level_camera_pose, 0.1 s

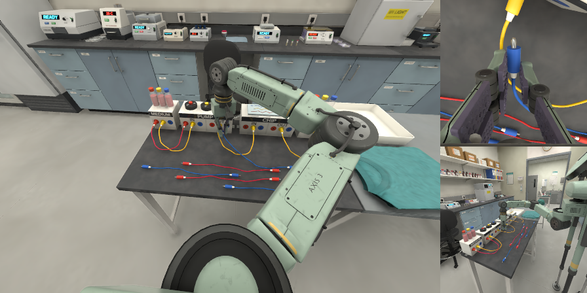R 12 427 490, 0 100 -1, 96 0 29, 12. Base. Head 5 47. Camera 509, 0 73 68, 100 0 0
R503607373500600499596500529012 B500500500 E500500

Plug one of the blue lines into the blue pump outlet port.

R505607377500600500599500513000
